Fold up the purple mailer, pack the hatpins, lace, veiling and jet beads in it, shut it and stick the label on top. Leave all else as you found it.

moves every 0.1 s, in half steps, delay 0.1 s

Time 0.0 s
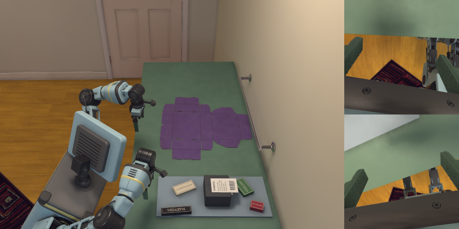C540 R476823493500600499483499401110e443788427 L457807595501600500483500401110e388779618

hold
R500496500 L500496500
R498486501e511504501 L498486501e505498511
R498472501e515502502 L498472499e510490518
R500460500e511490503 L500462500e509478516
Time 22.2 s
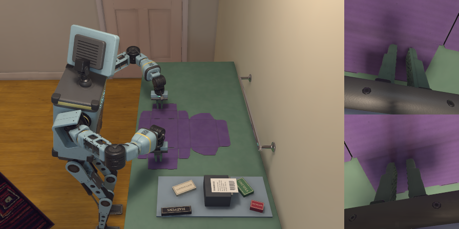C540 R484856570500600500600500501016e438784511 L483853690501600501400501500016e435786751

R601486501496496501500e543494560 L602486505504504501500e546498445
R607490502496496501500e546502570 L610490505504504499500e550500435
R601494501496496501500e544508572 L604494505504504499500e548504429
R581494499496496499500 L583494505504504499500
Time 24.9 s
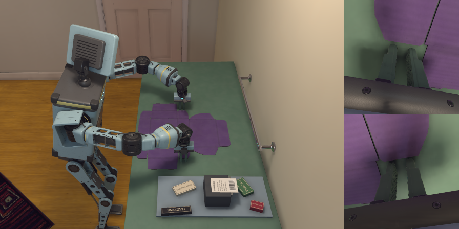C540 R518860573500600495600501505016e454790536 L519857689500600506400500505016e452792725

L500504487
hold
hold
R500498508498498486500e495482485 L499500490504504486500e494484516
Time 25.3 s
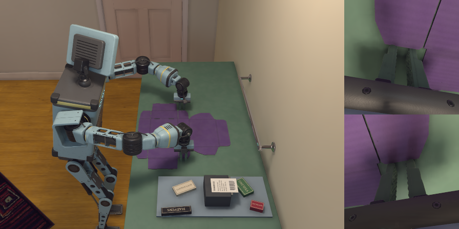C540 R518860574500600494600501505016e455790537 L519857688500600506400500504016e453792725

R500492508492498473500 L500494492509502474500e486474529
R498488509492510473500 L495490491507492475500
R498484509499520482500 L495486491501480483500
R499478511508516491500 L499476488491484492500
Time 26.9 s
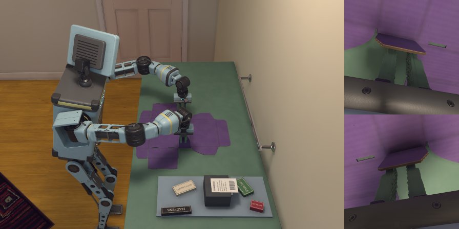C540 R518847598499600507600501500016e458785548 L519844664500600494400500500016e456787714

R499534546512500499500 L501536454487500498500
R500540535 L499542467e504518484
R500540521500500500500 L500540479500500500500
R501530510 L501530489
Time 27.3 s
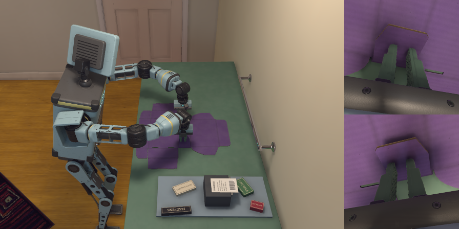C540 R518854607500599515600500500016e459790551 L519851655501599486400501500016e457792711

R500518500 L500516500
R501490483498500499500 L499490517502500499500
R499468463496500499500 L498470536504500501500
R500454435489500499500e491464463 L498454565511500501500
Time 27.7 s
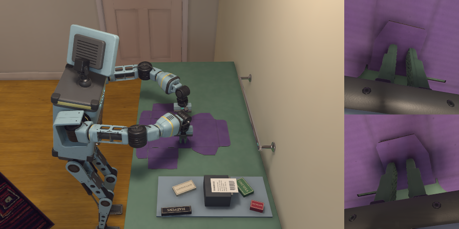C540 R518857607500599513600500500016e459792552 L519854654500599487400501500016e457793710

R491458415484500501500e486460454 L490456584517500501500
R462474415484498501500e480468433 L458476583517502501500
R431494431484494501500e470472421 L426494566515506502500
R410504443485492500500e466476420 L405502553513506502500
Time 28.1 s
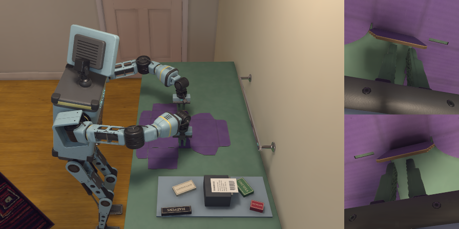C540 R515849592500600504600500501016e456784541 L515846670500600497400500501016e454786721

R400504452488494501500e463480425 L398504543511506503500
R396508460492496502500e462488430 L394508536
R398510466e459492431 L394510529502502501500
R397512468e455496434 L393510527
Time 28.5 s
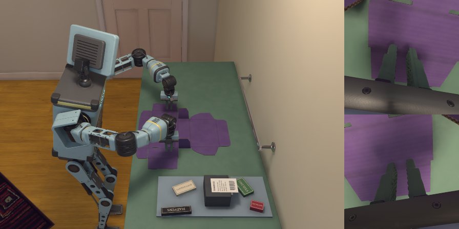C540 R495850581500600495600500505016e448780525 L495847680500600505400500505016e445783738

R397512468e455500438 L393510526
R397512468e453502441 L393510526e447500553
R401512469e453506447 L397512526499500504500e448504551
R422506477 L418506520e457504538
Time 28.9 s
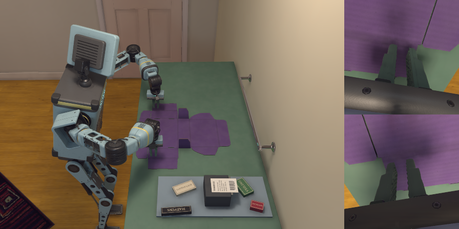C540 R472853574499600495600501505016e437780511 L473850687501600506400501505016e434783751

R445508485 L442506515e470506526
R472504491 L473502506
L492502502
hold
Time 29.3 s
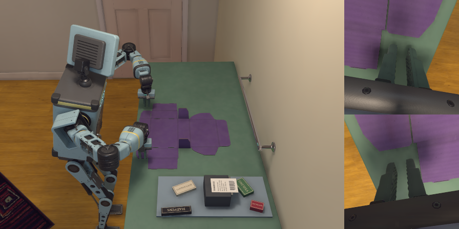C540 R459854571499600495600501505016e431781504 L460851691500600505400500505016e427784758

hold
hold
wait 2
R500498500 L500500500
hold
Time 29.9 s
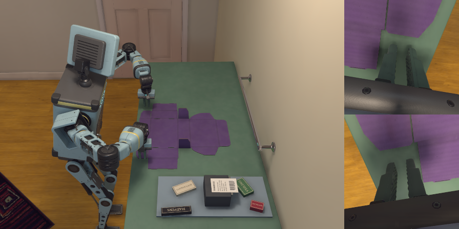C540 R459854571499600495600501505016e431781504 L460851691500600505400499505016e427784758

hold
hold
R499520504 L500518500
R498538507 L502534501
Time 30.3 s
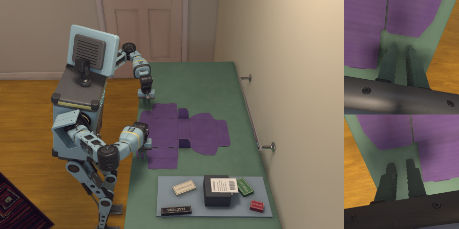C540 R459853571499600495600501505016e431781504 L460851691500600505400499505016e427784758

R498538507498500501500 L502534499
R500522506 L501522498
R500510508 L500512492
R500504513 L501504489
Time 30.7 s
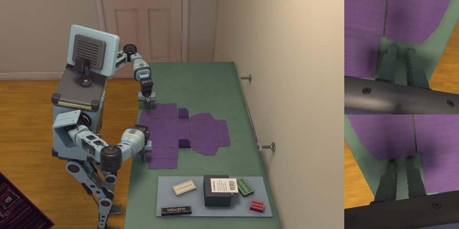C540 R459860572499600495600501505016e434784506 L460857691499600505400499505016e428787757

R499504517 L500500487
R499504519 L501500489
L501500489
hold
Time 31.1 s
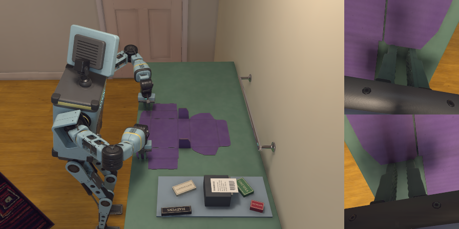C540 R459860573499600493600501504016e435783508 L460858689500600507400499505016e430787756

hold
R500498513500496485500 L500494492502504485500
R498492509496498472500 L500490492507504473500
R497488509496510472500 L498484492507492473500
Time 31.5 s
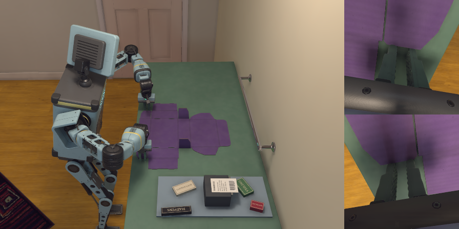C540 R459860573503600491600498505016e435783508 L460857689503600509400503505016e430786755

R497484509501520481500 L497482490501480481500
R499478511508516491500e490486495 L499478490491484492500e492488507
R501470512516506499500 L500472485483494499500e479488515
R499462519518500503500 L500462479482498503500e483486511
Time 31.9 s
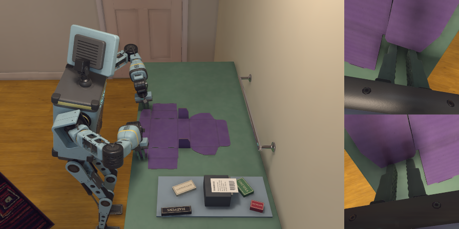C540 R459857574516598487599484495016e435781508 L460854689516598513402517496016e430784755

R499458525514500504500 L501458475487500504500
R500456534511498507500 L502458466489502505500
R500460542507496510500 L503462460492504509500
R501468558508494512500 L504470444493506512500
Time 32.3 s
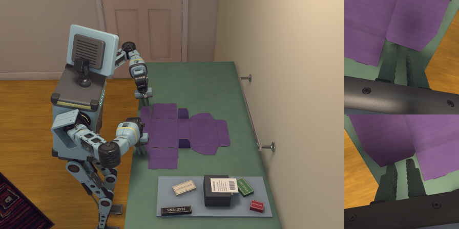C540 R459848577513599495599487494016e433777507 L460845685513599505401514494016e428781756

R502480568507492517500 L505478434492506517500
R501500573511492516500 L504498428490506515500
R501518573514494511500e536508545 L502518430486506510500e538506459
R499526567514496506500 L500528437485504505500
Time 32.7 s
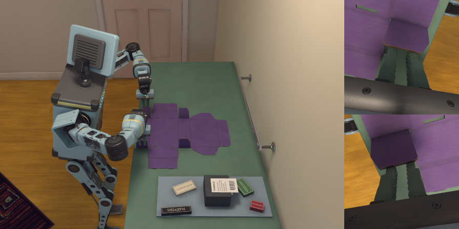C540 R459844591502600501600498499016e441776516 L460841672503600499400503499016e437779747

R499528559515500502500 L499528446485500500500
R499532552515500500500 L500532450485498500500
R499534546514500498500 L501534454487500500500
R501538533 L500538466
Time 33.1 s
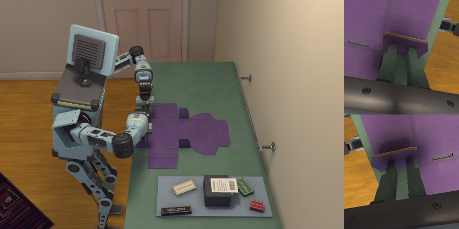C540 R459850604500599511600500500016e447780523 L460847659500599489400500500016e443783741

R502540520500500500500 L500540479500500500500
R501530510 L500530492
R499516502 L500514500
R499492488e493488490 L499490511498500499500
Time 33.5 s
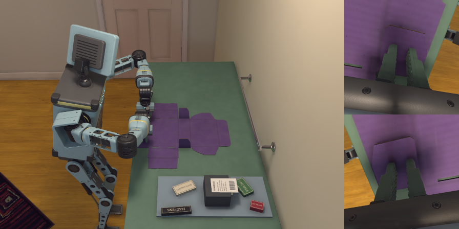C540 R459857609500599514600500500016e450784527 L460855654500599486400500500016e446787737

R499470475 L499468523496500499500
R501442468498500501500 L500444535494500500500e466472539
R500426471496500501500 L501428539494500500500
R501416481494500500500 L501418533494500500500
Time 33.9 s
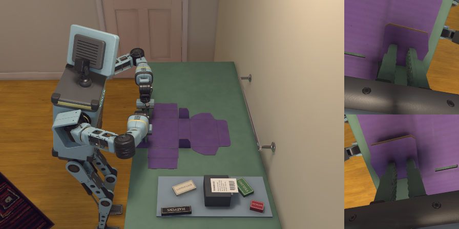C540 R459851605500599514600500500016e447780523 L460849658500599484400500500016e442784743

R499418490492500500540 L506422519494500500540
R497448488494500500540 L534454488496500501540
R497486484496500499540 L565492458498500501540e540492453
R498504480496500501540e493494490 L580514441500500500540e553500434
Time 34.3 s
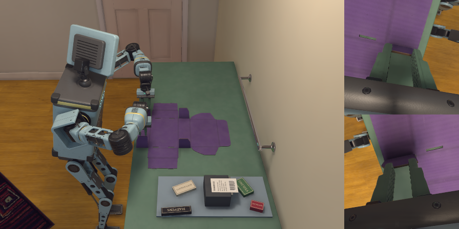C540 R458836602500600509600500500030e444773521 L462834662501598479400501500037e437779747

R498504480498500501540 L582514440500500500533e550504431
R496502487500500500540 L579512441e545508428
R495504491500500500533 L579514441499500498500e543510427
L580514441e540512423
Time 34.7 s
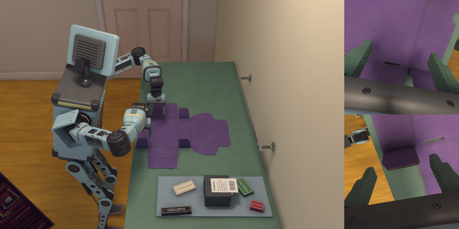C540 R458837598500600508600500500087e442772519 L479836649499598479400499500084e448780732

L583514442e535516423
R502498499 L582510440e530514418
L579516443499500496500e527518415
L571532450e520526421
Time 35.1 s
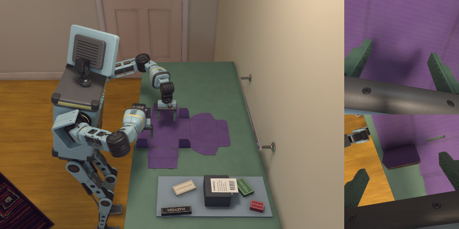C540 R458837597500600507600500500106e441772518 L496839636499598479400499500084e456783715

L557548460e516534433
L533554478e509532460
L512546492
L502526499
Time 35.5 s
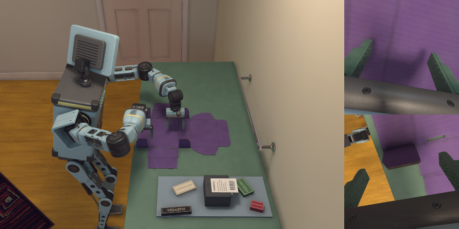C540 R458837597500600507600500500106e442773518 L507847627499598478400500501084e459789701

hold
hold
hold
R501516502 L503518503
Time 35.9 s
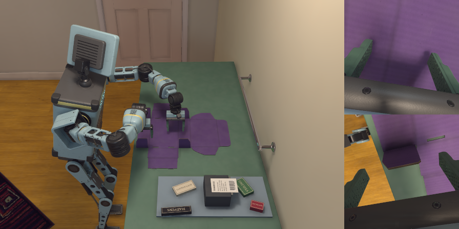C540 R458837597500600507600500500106e441772518 L507850627500598478400500501084e459791701

R501532502 L504536505
R501550504498500501500 L501538504
R503558503 L501526502
R509562503500502500500 L500520500
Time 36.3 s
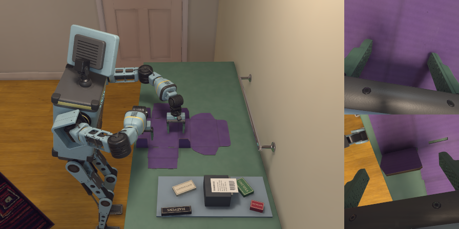C540 R458843597500600507600500500106e443776519 L508856628500598478400500500084e459794701

R515558502e511524507 L499526502
R521536500 L499528502501502502500
R525508499
R521490500
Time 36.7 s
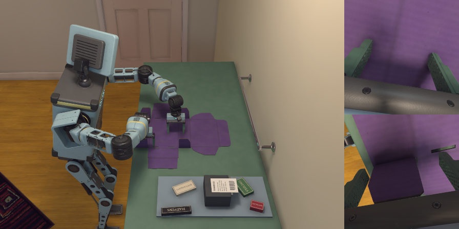C540 R460854598500600507600500499106e445780521 L508856628501597477400501500084e459795701

R517480501
R521474502
R527470500
R533466499 L498528501
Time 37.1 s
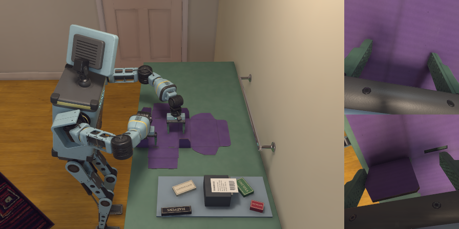C540 R463851598499600507600501499107e445780521 L508856628501597477400501500084e459795701

R539466499
R544470500
R548476500
R548480500
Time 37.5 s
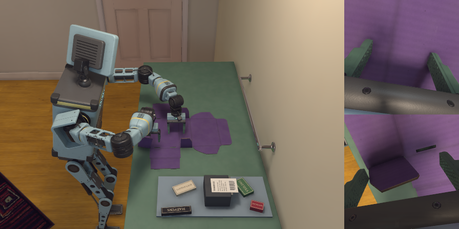C540 R468845598498600507600502499108e445778522 L508856628501597477400501500083e459795700

R538488501500500494497
R491500511501500489500e496486499
R442512521501502483489
R421522536504502478500
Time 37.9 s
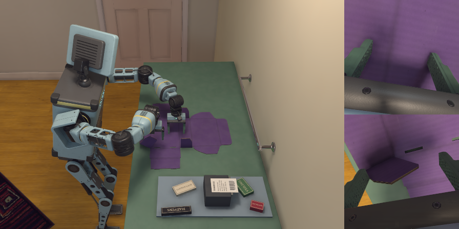C540 R472842599499600507600501499105e446776524 L508856628501597477400501500083e459795700

R426526545508502477488
R451530554509502481500
R477530557511502486500
R489530560510500491500e526512546
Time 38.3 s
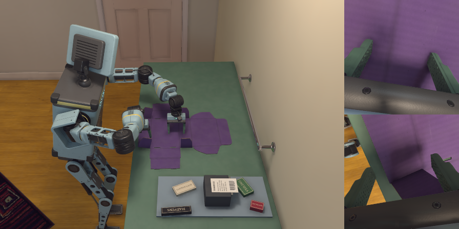C540 R457847608515598511599485497084e448776527 L508856628501597477400501500083e459795700

R492528559510500491490e526512551
R494522558510502493500
R495518560510502493500
R497512561510500493500
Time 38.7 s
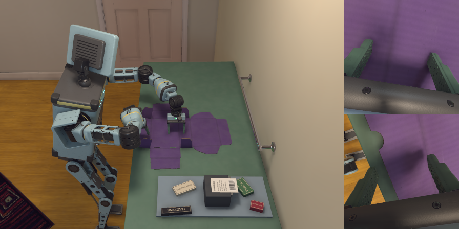C540 R455853621522596517598479495074e454779538 L508856628501597477400501500083e459795700

R498512565511500495492
R508510575513502494500
R516502581517502495494e514518554
R521480556518500499500
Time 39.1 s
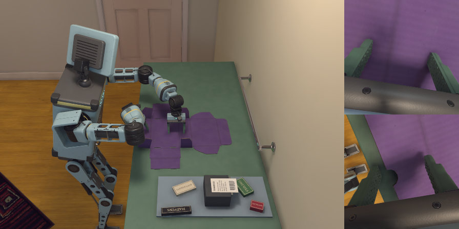C540 R455856635527593525596474492066e458784549 L508856628501597477400501500083e459795700

R521460523519500501486
R525452505521498506500
R529460500519494513486
R529468500515492516500
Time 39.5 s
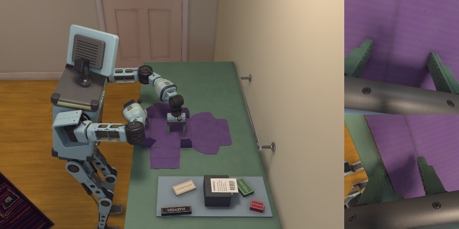C540 R458849643525589537597477489047e458784548 L508856628501597477400501501083e459795700

R533478499511492517490
R535496500508492519500
R539514499503492518475
R530524497500492515500
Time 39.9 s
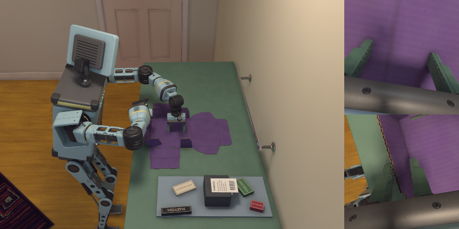C540 R463845644511588547599491494026e456786542 L508856628501597477400501501083e459795700

R516524497500494513500e501516502
R505528496498496509500e501512504
R503536497
R503546497
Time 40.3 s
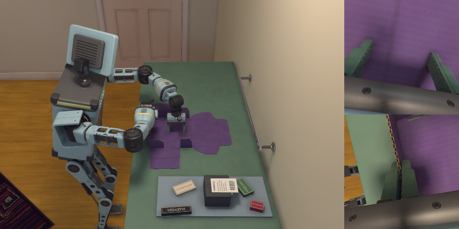C540 R467846644501588548600499500004e456789542 L508856628501597478400501501083e459795700

R503550495
R501540496
hold
hold
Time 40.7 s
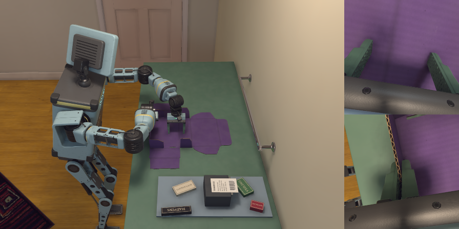C540 R467850644501587549600498501004e456791542 L508856628501597477400501501084e459795700

hold
L496504501
L498478509502500501500
L508448533504500501500e496462520
L519422557506498500500
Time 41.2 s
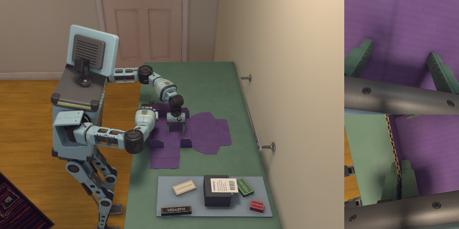C540 R467850644501587549600499501003e456791542 L508855629500598479400500501084e459794701

L522426573509498502500
L526436580511498501500
L534448586511498501500
L539460591511498501500e492476521
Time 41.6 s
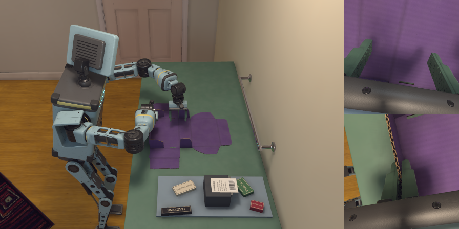C540 R467850644501587549600498501003e456791542 L512839643501599485400500500084e457785707

L541474596511500501500e493482519
L540488592508500500500e494492516
L530530566506498500500e499514511
L517574537e502534508
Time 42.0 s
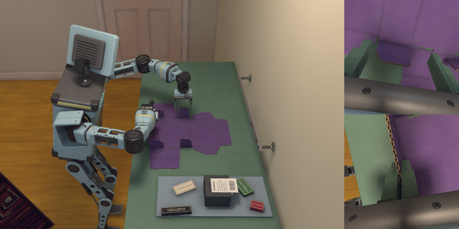C540 R467850644501587549600498501003e456791542 L520832662501600491400500499084e456781712

L506584513502500501500
L504558505
L502532499
hold
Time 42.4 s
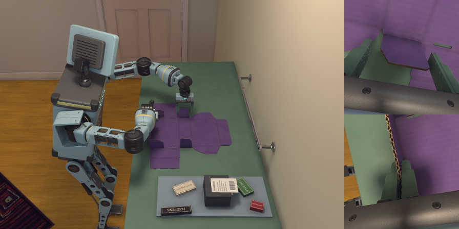C540 R467850644501587549600499501003e456791542 L522845667500600493400500498084e457788713

hold
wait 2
L502504501
L504506501
hold
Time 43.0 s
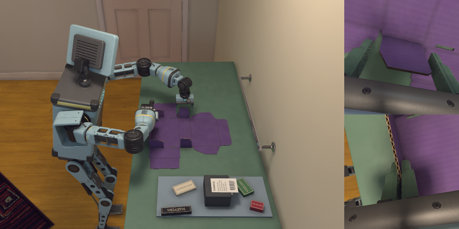C540 R467850644501587549600499501003e456791542 L522847667500600493400500498084e457788713

hold
hold
L499520498
L493534496
